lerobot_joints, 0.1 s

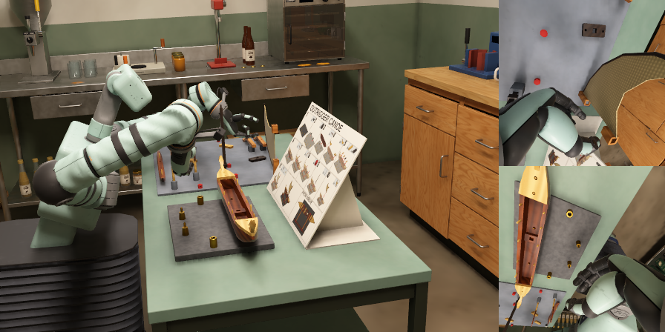R joints 100 130 -55 96 -67 134 -93, 403 -386 232, 31 93 -20, -43 -5 -90, 20, tips 13 23 105, 20 55 105, 5 56 105. L joints 105 57 -43 114 95 -103 -98, 649 66 168, 90 -43 -6, 5 -4 100, 20, tips 13 -16 104, 13 -62 105, 5 -37 62. Torso joints 45. Base. Camera 321 -1630 626, 17 93 -32, 98 -19 -5
{"right_j1.pos": 99.9, "right_j2.pos": 130.4, "right_j3.pos": -55.4, "right_j4.pos": 95.7, "right_j5.pos": -67.4, "right_j6.pos": 134.1, "right_j7.pos": -93.4, "right_grip.pos": 25, "right_thumb_x.pos": 12.6, "right_thumb_y.pos": 22.9, "right_thumb_z.pos": 104.7, "right_index_x.pos": 19.9, "right_index_y.pos": 55.2, "right_index_z.pos": 105.4, "right_middle_x.pos": 5.2, "right_middle_y.pos": 55.8, "right_middle_z.pos": 105.4, "left_j1.pos": 105.0, "left_j2.pos": 57.1, "left_j3.pos": -42.5, "left_j4.pos": 114.1, "left_j5.pos": 94.6, "left_j6.pos": -102.9, "left_j7.pos": -98.1, "left_grip.pos": 25, "left_thumb_x.pos": 12.9, "left_thumb_y.pos": -16.4, "left_thumb_z.pos": 104.0, "left_index_x.pos": 12.8, "left_index_y.pos": -61.8, "left_index_z.pos": 105.1, "left_middle_x.pos": 5.4, "left_middle_y.pos": -36.6, "left_middle_z.pos": 62.1, "t1.pos": 44.8, "forward.pos": 0.0, "left.pos": 0.0, "turn_left.pos": 0.0}

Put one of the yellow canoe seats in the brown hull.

{"right_j1.pos": 100.0, "right_j2.pos": 130.4, "right_j3.pos": -55.6, "right_j4.pos": 95.8, "right_j5.pos": -67.3, "right_j6.pos": 134.0, "right_j7.pos": -93.4, "right_grip.pos": 25, "right_thumb_x.pos": 12.7, "right_thumb_y.pos": 22.9, "right_thumb_z.pos": 104.8, "right_index_x.pos": 19.9, "right_index_y.pos": 55.2, "right_index_z.pos": 105.4, "right_middle_x.pos": 5.2, "right_middle_y.pos": 56.0, "right_middle_z.pos": 105.5, "left_j1.pos": 105.3, "left_j2.pos": 57.5, "left_j3.pos": -43.1, "left_j4.pos": 114.1, "left_j5.pos": 94.7, "left_j6.pos": -102.2, "left_j7.pos": -98.4, "left_grip.pos": 25, "left_thumb_x.pos": 12.8, "left_thumb_y.pos": -16.5, "left_thumb_z.pos": 104.0, "left_index_x.pos": 12.7, "left_index_y.pos": -62.0, "left_index_z.pos": 105.0, "left_middle_x.pos": 5.4, "left_middle_y.pos": -36.7, "left_middle_z.pos": 62.2, "t1.pos": 45.3, "forward.pos": 0.0, "left.pos": -0.1, "turn_left.pos": 0.0}
